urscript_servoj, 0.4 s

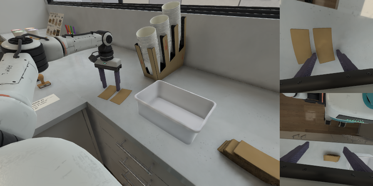R joints 160 32 -105 95 -29 108 -114, 274 -135 358, 0 0 -100, 0 100 0, 128. L joints 110 71 -117 62 99 -86 13, 454 608 12, 1 0 -100, -40 91 0, 75. Torso joints 338. Base. Head 45 36. Camera 132 62 413, 57 57 -58, 71 -71 0
servoj([2.7839, 0.5509, -1.8299, 1.6642, -0.5093, 1.8841, -1.9905]) # right
rq_move(0) # right
servoj([1.9278, 1.2465, -2.0337, 1.0811, 1.7257, -1.5076, 0.2199]) # left
rq_move(106) # left
set_torso([0.338])
set_base([0.000, 0.000, 0.0000])
set_head([0.7858, 0.6239])

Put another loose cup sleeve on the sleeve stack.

servoj([2.7836, 0.5484, -1.8299, 1.6616, -0.5094, 1.8847, -1.9909]) # right
servoj([1.9212, 1.2437, -2.0370, 1.0802, 1.7272, -1.5101, 0.2195]) # left
rq_move(132) # left
set_base([0.000, 0.000, -0.0003])
